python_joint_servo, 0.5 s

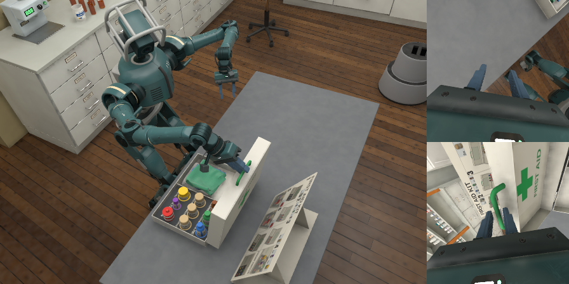R joints 110 35 -92 44 -81 68 96, 712 -328 336, 63 18 -75, -77 1 -64, 22. L joints 97 57 -81 126 -83 82 15, 387 152 184, 18 -26 -95, -82 -57 -1, 49. Torso joints 327. Base. Camera 1073 -1016 1343, -38 55 -74, 87 49 -8
right.servo_j([1.927, 0.615, -1.601, 0.766, -1.405, 1.191, 1.675])
right.gripper.move(0.022)
left.servo_j([1.692, 0.991, -1.414, 2.208, -1.451, 1.431, 0.267])
left.gripper.move(0.049)
torso.move(0.327)
base.move(0.000, 0.000, 0.000)

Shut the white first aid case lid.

right.servo_j([1.913, 0.604, -1.600, 0.748, -1.405, 1.179, 1.666])
